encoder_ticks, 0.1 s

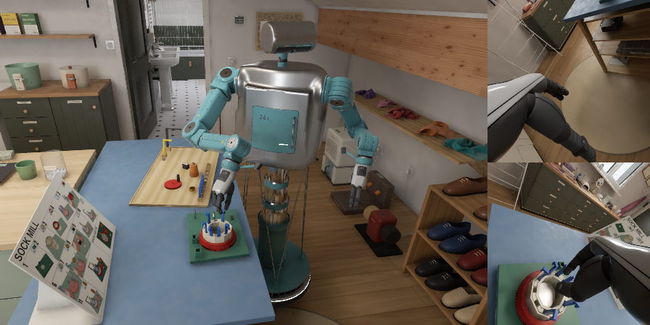R joints 57 13 -64 89 15 -92 73, 546 -55 153, 4 0 -100, 97 -24 4, 7, tips 15 31 123, 15 63 125, 7 44 65. L joints -45 14 34 144 38 -73 -4, 192 366 89, -14 -3 -99, -99 -5 14, 96, tips 15 12 123, 21 -106 124, 4 -106 125. Torso joints 392. Base. Camera 1375 311 794, -84 -30 -45, -34 94 1
2692,2194,1319,3064,2215,1006,2874,7,15,31,123,15,63,125,7,44,65,1534,2209,2439,3684,2486,1219,1999,96,15,12,123,21,-106,124,4,-106,125,392,0,0,2048

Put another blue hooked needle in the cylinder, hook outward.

2657,2353,1330,3270,2306,1066,2733,10,15,29,124,16,64,126,7,44,70,1534,2209,2440,3684,2486,1219,1999,96,15,12,123,21,-106,124,4,-106,125,392,0,0,2048
